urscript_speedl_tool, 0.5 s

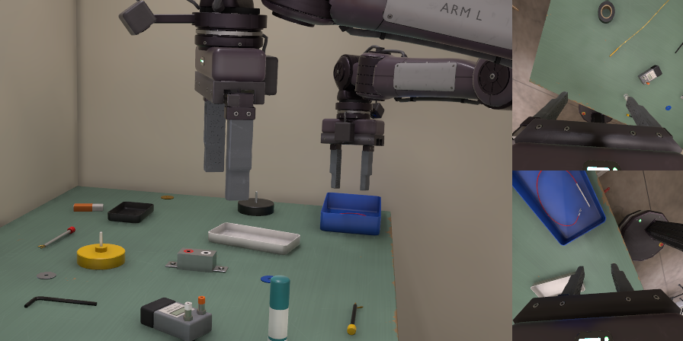R 191 301 1334, -1 98 -18, 83 -10 -54, 50. L -24 149 685, 0 100 0, -23 0 97, 110. Base. Camera 418, 1 21 98, 100 -4 0

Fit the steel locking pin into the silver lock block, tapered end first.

speedl(in_tool([0.189, -0.012, 0.021, -0.11, -0.10, -0.63]), a=5) # right
rq_move(197) # right
speedl(in_tool([0.000, 0.001, 0.000, 0.00, 0.00, 0.00]), a=5) # left
rq_move(0) # left
set_base([0.000, 0.000, 0.000])
